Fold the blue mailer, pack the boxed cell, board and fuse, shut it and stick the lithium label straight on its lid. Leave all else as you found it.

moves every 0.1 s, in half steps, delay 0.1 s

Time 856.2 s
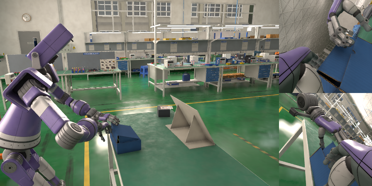C514 R439648563521593530518466592055t515512625i521582625m504581625r487584622e423594453 L452646599576563486458565563074t515497624i521408626m504409625r487408622e342603646

R513456431r501498500e490432438 L492530498
R514458429e483432440 L494530498i501502500
R513458431e477434445 L494530498
R514460435e474436450 L494532498i500502500
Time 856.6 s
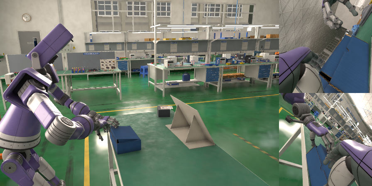C514 R441639548521593530518466592055t515512625i521582625m504581625r488583622e420581440 L450652598576563486458565563074t515497624i522408625m504409625r487408622e342605644

R508474461e484458472 L498524499
R502492486 L500518500
hold
L500500500
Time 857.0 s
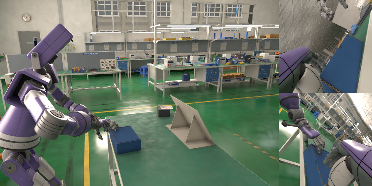C514 R442634539521593530518466592055t515512625i521582625m504581625r488582622e416572433 L450657598576563486458565563074t515497624i521407625m504409625r487408622e342607642

L500482500502500501500
L500460500i500503501
L502434501i499501500
L502422501
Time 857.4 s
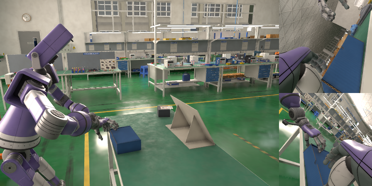C514 R443634539521593530518466592055t515512625i521582625m504581625r488582622e416572433 L450654598576563486458565564073t515497624i522409626m504409625r487408622e341606643

L500446500
L500480500i500499500
L500498500
hold
